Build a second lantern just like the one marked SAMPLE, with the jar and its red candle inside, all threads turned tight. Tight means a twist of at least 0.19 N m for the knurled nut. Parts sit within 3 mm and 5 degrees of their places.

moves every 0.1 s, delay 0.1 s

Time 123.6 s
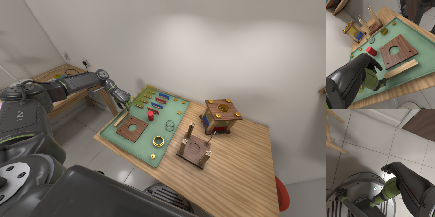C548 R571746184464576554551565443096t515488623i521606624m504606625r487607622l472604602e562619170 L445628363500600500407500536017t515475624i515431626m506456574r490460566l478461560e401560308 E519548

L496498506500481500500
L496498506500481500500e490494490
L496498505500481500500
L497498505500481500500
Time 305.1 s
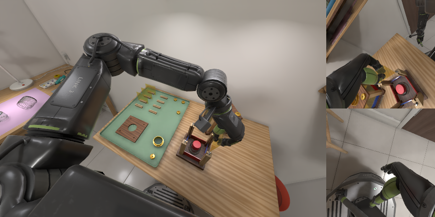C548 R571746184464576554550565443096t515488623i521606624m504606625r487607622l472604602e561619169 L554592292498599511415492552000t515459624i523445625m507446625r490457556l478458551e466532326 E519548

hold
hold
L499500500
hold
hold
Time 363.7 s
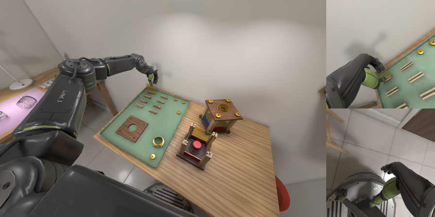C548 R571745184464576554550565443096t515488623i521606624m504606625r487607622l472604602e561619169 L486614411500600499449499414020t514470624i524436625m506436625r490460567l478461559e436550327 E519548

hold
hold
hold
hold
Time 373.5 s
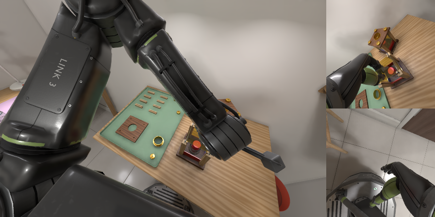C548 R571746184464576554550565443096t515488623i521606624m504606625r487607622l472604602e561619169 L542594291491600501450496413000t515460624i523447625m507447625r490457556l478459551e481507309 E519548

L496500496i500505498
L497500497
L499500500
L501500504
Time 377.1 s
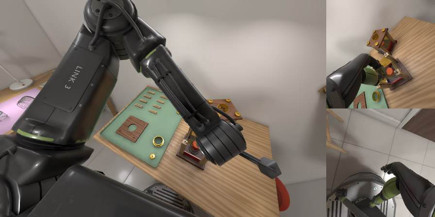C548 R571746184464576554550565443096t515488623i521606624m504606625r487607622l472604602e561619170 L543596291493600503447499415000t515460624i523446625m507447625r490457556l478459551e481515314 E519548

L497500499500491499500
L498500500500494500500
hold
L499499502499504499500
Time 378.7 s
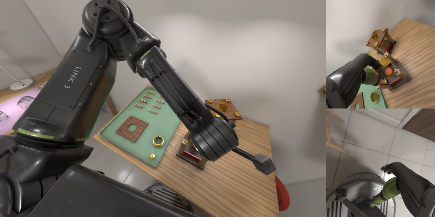C548 R571746184464576554550565443096t515488623i521606624m504606625r487607622l472604602e561619170 L542596291496600500446498416000t515460624i523446625m507447625r490457556l478459551e478517317 E519548

L497499498500489499500
L498499499500492499500
L498500500500498499500
L497500501501503498500
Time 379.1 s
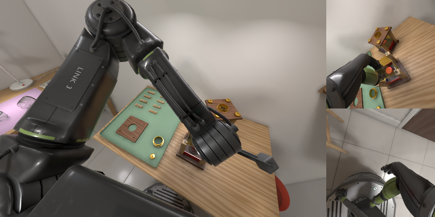C548 R571746184464576554550565443096t515488623i521606624m504606625r487607622l472604602e561619170 L542597290497600500455499411000t515460624i523446625m507446625r490457556l478459551e480517316 E519548

L497500502502506497500
L497500501503505496500
L497500499503502496500
hold
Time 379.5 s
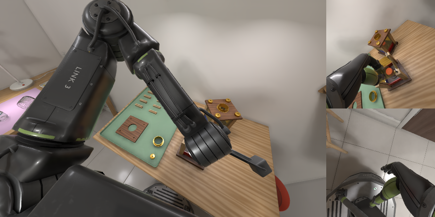C548 R571746184464576554550565443096t515488623i521606624m504606625r487607622l472604602e561619170 L541597290502600503449503414000t515460624i523446625m507447625r490457556l478459551e478517317 E519548

L499500500
hold
hold
L499502501
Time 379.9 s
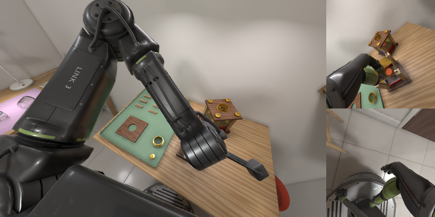C548 R571746184464576554550565443096t515488623i521606624m504606625r487607622l472604602e561619170 L541597290504600504449505414000t515460624i523446625m507447625r490457556l478459551e479517316 E519548

L499506501
L499514501
L499522500e512511501
L499527501
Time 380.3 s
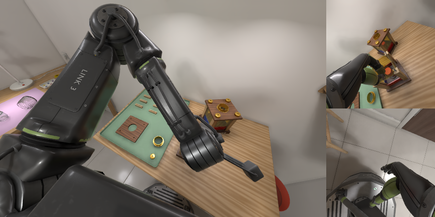C548 R571746184464576554550565443096t515488623i521606624m504606625r487607622l472604602e561619170 L541602290503600504449505414000t515460624i523446625m507447625r490457556l478459551e480519317 E519548

L499528501e511526506
L499525501e507532509
L499520501e505526506
L499513501e503518504
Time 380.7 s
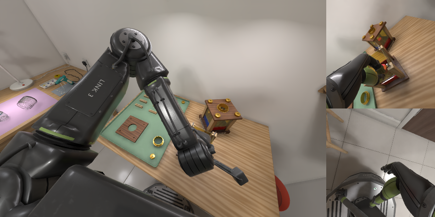C548 R571746184464576554550565443096t515488623i521606624m504606625r487607622l472604602e561619170 L541613290503600504449505414000t515460624i523446625m507447625r490457556l478459551e485529319 E519548

L499507500e501513503
Le500508502
hold
hold
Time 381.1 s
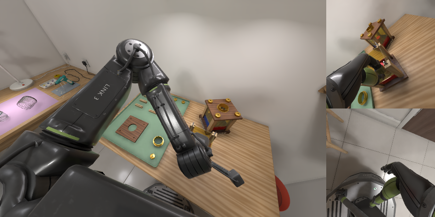C548 R571745184464576554550565443096t515488623i521606624m504606625r487607622l472604602e561619169 L541616290503600504449505414000t515460624i523446625m507447625r490457556l478459551e485535321 E519548

hold
L499500501t501493498i500503499m499504498
Lt500501500i500501500m500501500
Lt500502500i500498500m500498500
Lt500504500i500496500m500496500
Lt500505500i500493500m500493500r500501502l500501501
Lt500505500m500494500r500500504l501503503
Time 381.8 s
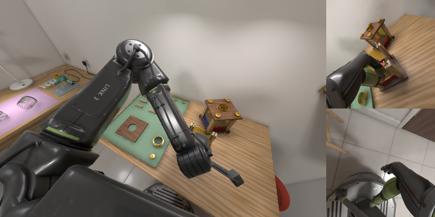C548 R571745184464576554550565443096t515488623i521606624m504606625r487607622l472604602e561619169 L541616290503600504449505414003t515463624i523444625m507445625r490457556l478459551e485535321 E519548

Lr500501504l501502505
Ll501501503
Lr500503504l500500502
Lr500502505l500500502
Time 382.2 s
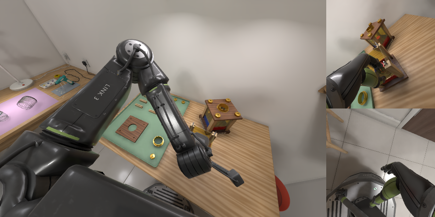C548 R571745184464576554550565443096t515488623i521606624m504606625r487607622l472604602e561619169 L541616290503600504449505414014t515467624i524439625m507439625r490458561l479461555e485535321 E519548

hold
Ll501500502
Lr500500501l501500502
Lr500500501e498507503
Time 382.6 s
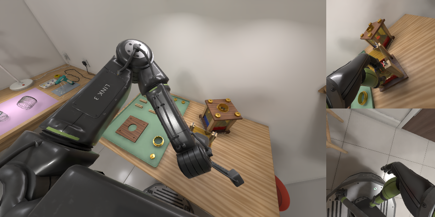C548 R571745184464576554550565443096t515488623i521606624m504606625r487607622l472604602e561619170 L541616290503600504449505414014t515467624i524439625m507439625r490460565l479461558e485535321 E519548

Lr500500501e494519507
Ll500500501e492528508
Le490532508
Le492531506
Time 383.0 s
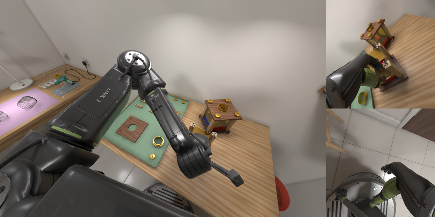C548 R571746184464576554550565443096t515488623i521606624m504606625r487607622l472604602e561619170 L541616290503600504449505414014t515467624i524439625m507439625r490460566l479461559e483542323 E519548

hold
Le499508501
hold
Lr500499501
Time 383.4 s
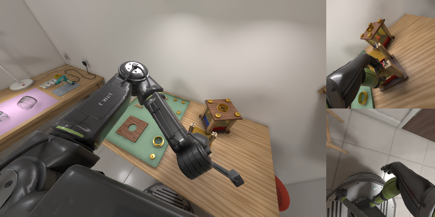C548 R571746184464576554550565443096t515488623i521606624m504606625r487607622l472604602e561619170 L541617290503600504450505414014t515467624i524439625m507439625r490460566l479461559e481551325 E519548

hold
L499499500
L499490500
L499478501t500504500i500496500m500496500
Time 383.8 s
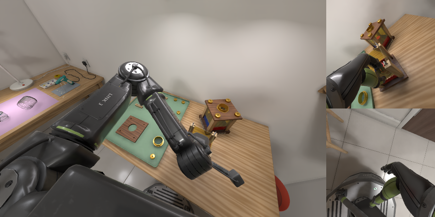C548 R571746184464576554550565443096t515488623i521606624m504606625r487607622l472604602e561619170 L541616290503600504449505414014t515467624i524439625m507439625r490459567l479461559e481551325 E519548

L497466505500502500500t500516500i500484500m500484500r500501500
L493459511500504500500t500523500i500477500m500477500
L485463523500510500500
L477474534499516500500r500500499e429482507
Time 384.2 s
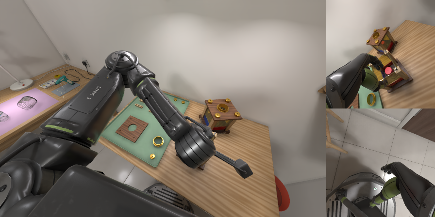C548 R571746185464576554550565443096t515488623i521606624m504606625r487607622l472604602e561619170 L539601293504600504446505416049t515484625i524421625m507421625r490460567l479461560e475543326 E519548

L471483540499519500500
L468491539499519500500
L468499537500519500500
L466507536500519501500
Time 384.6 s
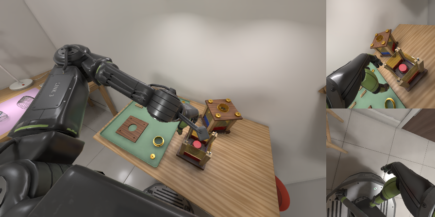C548 R571745184464576554550565443096t515488623i521606624m504606625r487607622l472604602e562619169 L527595310504600502425504434061t515491624i524415625m507415625r490460566l479461559e442539327 E519548

L465511534500519501500
L463511531500519500500
L461512529500520500500
L460513527500520501500e462507474
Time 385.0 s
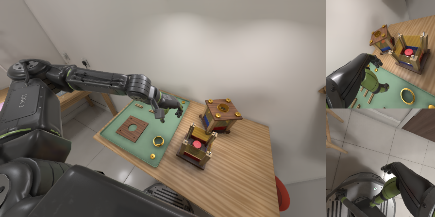C548 R571745184464576554550565443096t515488623i521606624m504606625r487607622l472604602e562619169 L511599324503600501409503459061t515491624i524415625m507415625r490460566l479461559e414545318 E519548

L459514525500520501500e469507476
L458515522500519501500e475509478
L456517519500519501500
L456517516500520501500
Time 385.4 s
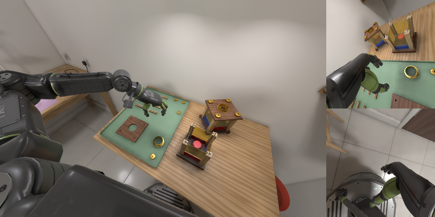C548 R571745184464576554550565443096t515488623i521606624m504606625r487607622l472604602e562619170 L493606334502600500401502486061t515491624i524415625m507415625r490460566l479461559e399549307 E519548

L455518514500520501500
L455519512501520501500
L457519509501519501500
L457520506500519501500
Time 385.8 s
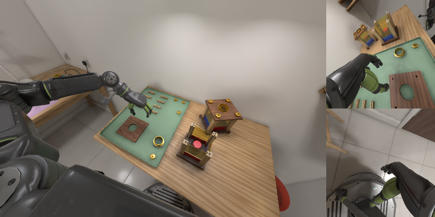C548 R571745184464576554551565443096t515488623i521606624m504606625r487607622l472604602e562619169 L473614340501600500401501515061t515491624i524415625m507415625r490460566l479461559e393554301 E519548

L459521504500518501500
L461521502501517501500
L467518501501514501500e498501498
L475514500500511501500e500499500
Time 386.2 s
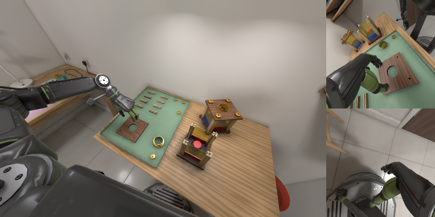C548 R571745184464576554551565443096t515488623i521606624m504606625r487607622l472604602e562619169 L455624342501600500408501540061t515491624i524415625m507415625r490460566l479461559e391556298 E519548

L487507500500506501500
hold
L501500500500501500500
hold
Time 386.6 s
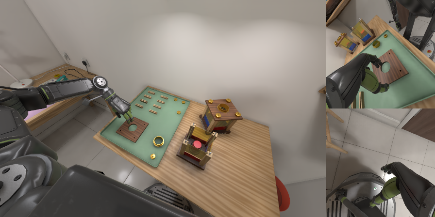C548 R572745184464576554551565443096t515488623i521606624m504606625r487607622l472604602e562619169 L449627342500600500412500547061t515491624i524415625m507415625r490460566l479461559e391556298 E519548

L501499501
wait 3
L502499500
L503499500
hold
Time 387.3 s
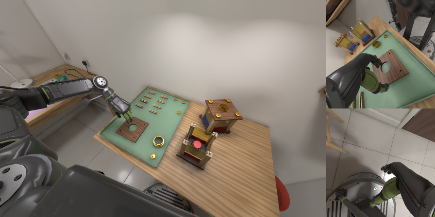C548 R571745184464576554551565443096t515488623i521606624m504606625r487607622l472604602e562619170 L449627342501600500412500547061t515491624i524415625m507415625r490460566l479461559e391556298 E519548

hold
hold
L500505499499499500500
L500510498499499499500
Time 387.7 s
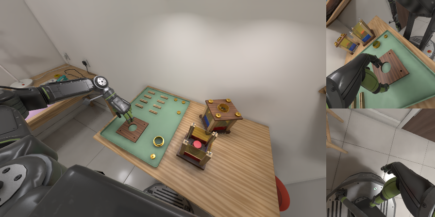C548 R571745184464576554551565443096t515488623i521606624m504606625r487607622l472604602e562619170 L450627342501600500412501547061t515491624i524415625m507415625r490460566l479461559e391556298 E519548

L500514499
L499516499500499499500
L500516500
L501515500
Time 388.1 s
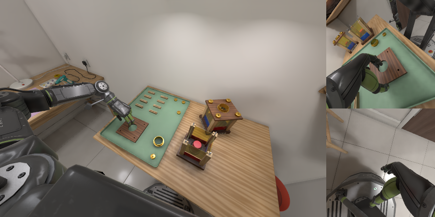C548 R571745184464576554551565443096t515488623i521606624m504606625r487607622l472604602e562619169 L449633341502600499411502546061t515491624i524415625m507415625r490460566l479461559e392558299 E519548

L501513500
L501510500
L501505500
L501503500
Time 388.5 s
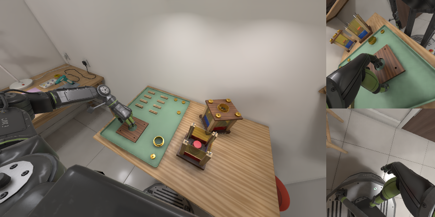C548 R571745184464576554551565443096t515488623i521606624m504606625r487607622l472604602e562619169 L449639341502600499411502546061t515491624i524415625m507415625r490460566l479461559e393560300 E519548

hold
hold
L501501500
L501503500
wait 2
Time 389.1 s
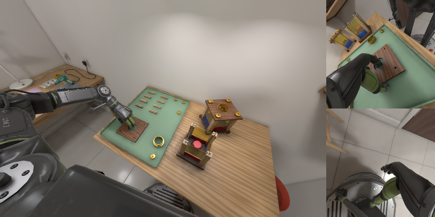C548 R571745184464576554551565443096t515488623i521606624m504606625r487607622l472604602e562619170 L449639341502600500411502546062t515492624i524415625m507415625r490460566l479461559e393560300 E519548

L501501500499500499500
L501500500t500494500i500506500m500505500
hold
L501500500m500505500
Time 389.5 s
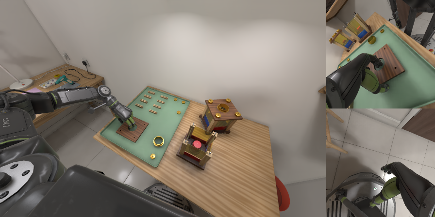C548 R571745184464576554551565443096t515488623i521606624m504606625r487607622l472604602e562619170 L449639341502600499411502546061t515492624i524416625m507416625r490460566l479461559e393560300 E519548

Lt500495500i500505500m500505500
Lt500495500i500505500m500505500
Lm500505500
Lt500495500i500504500m500505500
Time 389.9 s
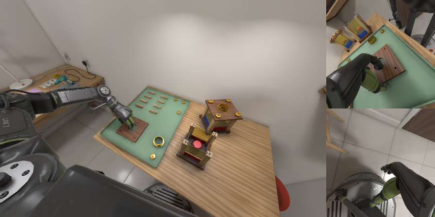C548 R571745184464576554551565443096t515488623i521606624m504606625r487607622l472604602e562619170 L449639341502600499411502546049t515487624i524424625m507423625r490460566l479461559e393560300 E519548

Lt500495500i500504500m500504500
Lt500495500i500504500m500505500
Lt500499500i500499500m499500500
Lt501489499i500503500m499503499r500500499l500500499
Lt501479497i499507499m499508498r500500497l501500497
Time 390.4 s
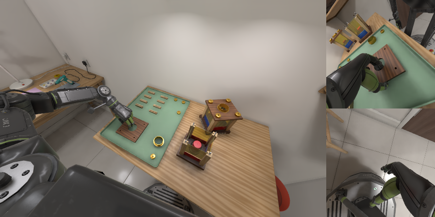C548 R571745184464576554551565443096t515488623i521606624m504606625r487607622l472604602e562619170 L449639341502600499411502546044t515486624i524427625m506427625r490460566l479461559e393560300 E519548

Lt502472494i499512497m500512496
Lt502474494r500500497l501499497
Lt502473494i499514497m500514496r500500497l501499497
Li499513497
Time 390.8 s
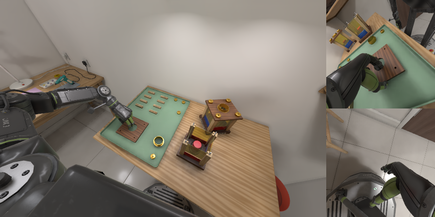C548 R572745184464576554551565443096t515488623i521606624m504606625r487607622l472604602e562619170 L449639341502600499411502546040t515483624i523428625m507428625r490460563l479461556e393560300 E519548

Lr500500497l500500498
Lt501479496i499510498m499510497
Lt500493499i500503499m499503499r500500501l500500501
Lt500501500i500499500m500499500
Lt500503500i500497500m500497500
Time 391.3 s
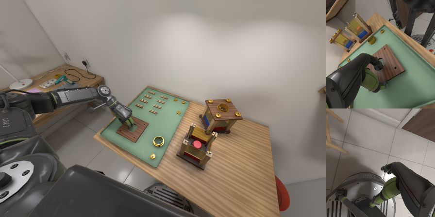C548 R571745184464576554551565443096t515488623i521606624m504606625r487607622l472604602e562619170 L449639341502600499411502546041t515484624i523428625m507428625r490460560l479460554e393560300 E519548

Lt500502500
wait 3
L501501501t500499500i500504500m499505500r500500505l500501505
hold
Li500504500m499500500
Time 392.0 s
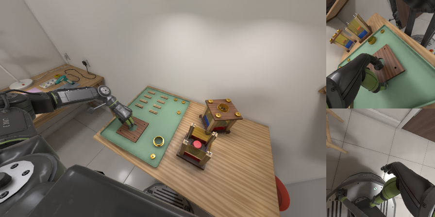C548 R571745184464576554551565443096t515488623i521606624m504606625r487607622l472604602e562619170 L450639341502600499411503546044t515485624i523426625m507426625r490460563l479461556e393560300 E519548

Lt500493500i500501500m500502499r500499500l500500501
Lt501483498i500505499m500507498r500500498l500499498
Lt501474495i499510498m500512496r500500497l501500497
Lt502472494i499511497m499512496r500500497l501499497
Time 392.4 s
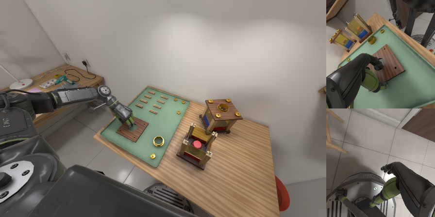C548 R571745184464576554551565443096t515488623i521606624m504606625r487607622l472604602e562619170 L450639341502600499411502546041t515484624i523428625m507428625r490460565l478461559e393560300 E519548

Lt502472493i499513497m499513496r500500497l501499497
L501501500r500500497
Lr500500497l500500498
Lr500500497l500500498
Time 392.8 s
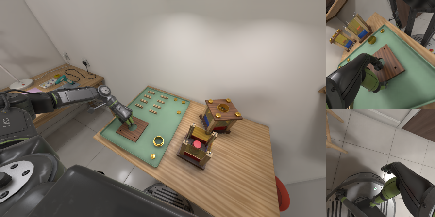C548 R571745184464576554551565443096t515488623i521606624m504606625r487607622l472604602e562619170 L449639341502600499411502546040t515483624i523429625m506428625r490460561l479460555e393560300 E519548

hold
L501497500r500499497l500499498
L501493500
L501487500
L501483500m499514495r499499499l500499498
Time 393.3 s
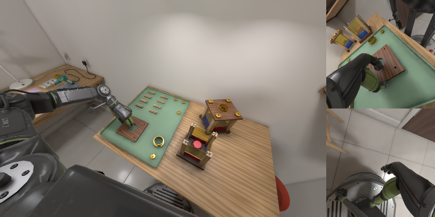C548 R571745184464576554551565443096t515488623i521606624m504606625r487607622l472604602e562619169 L449638341502600499411503546040t515483624i523428625m507428625r491459558l479459553e393560300 E519548

L501481500
L501481500
L502487500t501473493r500499499
hold
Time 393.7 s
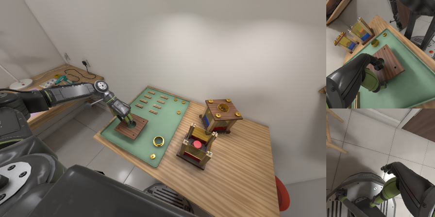C548 R572745184464576554551565443096t515488623i521606624m504606625r487607622l472604602e562619170 L449631341502600499411503546040t515483624i523428625m506428625r490458557l478458551e391558298 E519548

hold
L501499501
hold
hold
L508494500500497500500
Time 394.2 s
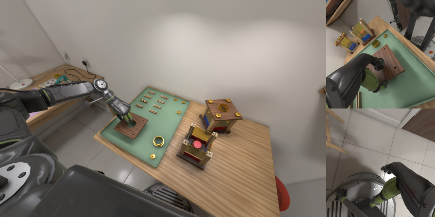C548 R572745184464576554551565443096t515488623i521606624m504606625r487607622l472604602e562619169 L449630341503600499411503546040t515482624i523428625m506428625r490458556l478458551e391558298 E519548

L515488500500494500500
L523482500500491500500
L529478499500489500500
L532476499500488500500e502492503
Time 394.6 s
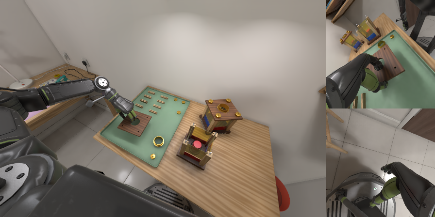C548 R572745184464576554551565443096t515488623i521606624m504606625r487607622l472604602e562619169 L457624341502600499407503536039t515482624i523428625m506428625r490458556l478458551e391557297 E519548

L532475499500487500500
L533475498500487500500
L533477497500487499500
L532477495499487499500
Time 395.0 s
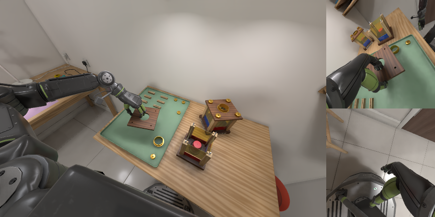C548 R572746184464576554551565443096t515488623i521606624m504606625r487607622l472604602e562619170 L471614340502600500402502518039t515482624i523428625m506428625r490458556l478458551e392554299 E519548

L532478493499487500500
L533478492500486500500
L533478491500486500500e508489509
L533479490500486500500
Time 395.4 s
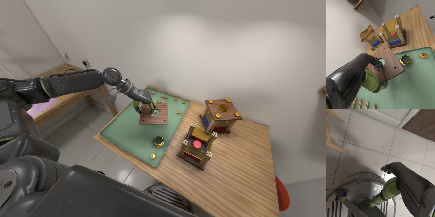C548 R571746184464576554551565443096t515488623i521606624m504606625r487607622l472604602e562619170 L484604337503600500400503497039t515482624i523428625m506428625r490458556l478458551e394552302 E519548

L532480489500486500500
L532481486500486499500
L532482485500486499500
L532483484500485499500
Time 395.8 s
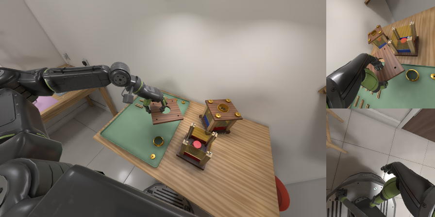C548 R571746184464576554551565443096t515488623i521606624m504606625r487607622l472604602e561619170 L498596331503600501403503477039t515482624i523428625m506428625r490458556l478458551e399547307 E519548

L532484483499485500500e525482518
L531486481499485500500e530480518
L531488479500485499500
L531491476500485499500
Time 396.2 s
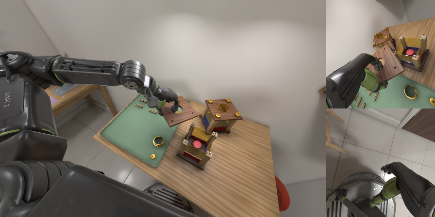C548 R571745184464576554550565443096t515488623i521606624m504606625r487607622l472604602e562619169 L512590323503600501410503456039t515482624i523428625m506428625r490458556l478458551e411539315 E519548

L529493475500484500500
L528495475500484500500
L528495473500484499500e555480512
L526496472500484500500
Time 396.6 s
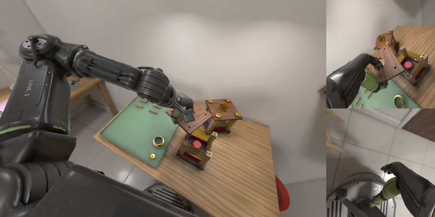C548 R571745184464576554550565443096t515488623i521606624m504606625r487607622l472604602e562619169 L524587312503600502423503436039t515482624i523428625m506428625r490458556l478458551e430532323 E519548

L525498470500484500500
L524498469500485500500
L522498469499485500500
L517499475499487500500
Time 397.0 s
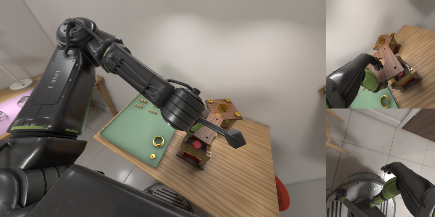C548 R571746184464576554550565443096t515488623i521606624m504606625r487607622l472604602e561619169 L535586298502600503440503420039t515482624i523428625m506428625r490458556l478458551e456525324 E519548

L511499483500491500500
L505499492
hold
hold
